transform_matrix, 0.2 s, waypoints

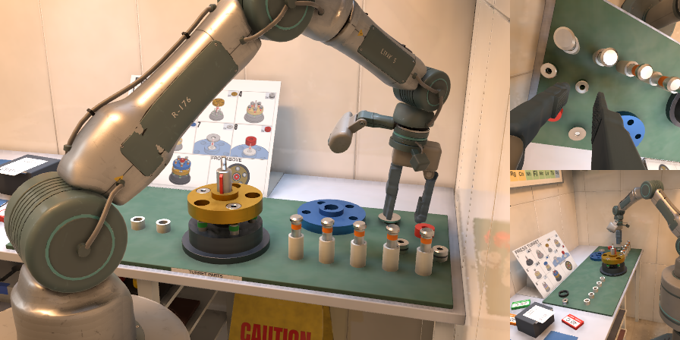R 617 -230 94, -5 13 -99, -34 93 14, 42. Base. Camera -405 -563 556, 80 50 -34, 53 -85 -1
matrix: -0.939 -0.340 -0.049 0.617 -0.343 0.931 0.127 -0.230 0.003 0.136 -0.991 0.094; gripper: 0.042
base: 0.000 0.000 0.000

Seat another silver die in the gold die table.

matrix: -0.953 -0.300 -0.037 0.619 -0.302 0.946 0.121 -0.231 -0.001 0.126 -0.992 0.070
